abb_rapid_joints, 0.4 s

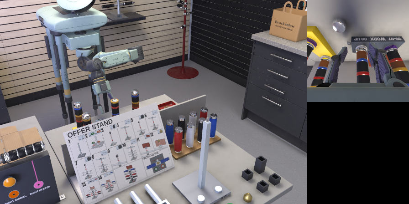R joints -47 103 77 117 101 87 108, 751 -95 89, 49 2 -87, -1 100 2, 58. Torso joints 530. Base. Camera 2045 -603 918, -74 45 -50, 53 85 -1
MoveAbsJ [-46.7,103.2,76.8,116.7,100.7,87.4,108.2], vmax, fine, tool0;
g_MoveTo 58.3;
Set_torso [529.7];
Set_base [0.0,0.0,0.0];

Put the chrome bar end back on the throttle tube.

MoveAbsJ [-38.2,101.7,77.6,104.7,88.2,94.3,112.6], vmax, fine, tool0;
g_MoveTo 61.3;
Set_base [-0.1,0.1,0.0];
